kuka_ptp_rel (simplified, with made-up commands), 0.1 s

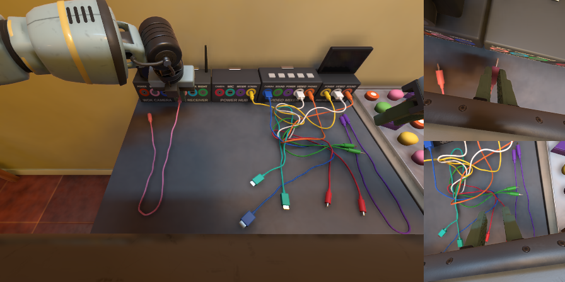R joints 151 79 -102 133 92 -89 53, 416 -346 183, 34 1 -94, 1 -100 0, 27. L joints 128 24 -105 90 -101 71 -111, 615 102 65, 35 0 -93, 0 -100 0, 11. Torso joints 387. Base. Head 0 55. Camera 194 -1 429, 57 0 -82, 0 -100 0

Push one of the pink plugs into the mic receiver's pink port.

R: PTP_REL {A1 -0.04, A2 0.07, A3 -0.03, A4 -0.08, A5 -0.03, A6 0.05, A7 -0.13}
L: PTP_REL {A1 -0.20, A2 -0.22, A3 -0.06, A4 -0.38, A5 -0.07, A6 -0.12, A7 -0.11}
L: GRIP(0.0)
